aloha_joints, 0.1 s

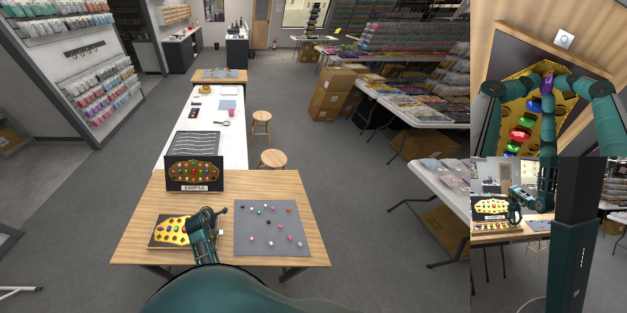R joints -6 -3 111 -20 -73 -149, 421 -3 44, 0 0 -100, -90 43 0, 18, tips 0 -19 153, 14 8 150, -15 8 152. Torso joints 792. Base. Head -19 45. Camera 106 -27 833, 67 -24 -71, -33 -94 0
[-0.101, -0.046, 1.929, -0.357, -1.277, -2.600, 0.12, 0.000, -0.019, 0.153, 0.014, 0.008, 0.150, -0.015, 0.008, 0.152, 0.792, 0.000, 0.000, 0.000, -0.339, 0.786]

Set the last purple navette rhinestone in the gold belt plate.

[-0.100, -0.046, 1.926, -0.355, -1.276, -2.601, 0.17, 0.000, -0.022, 0.153, 0.018, 0.010, 0.152, -0.018, 0.010, 0.152, 0.791, 0.000, 0.000, 0.000, -0.339, 0.786]
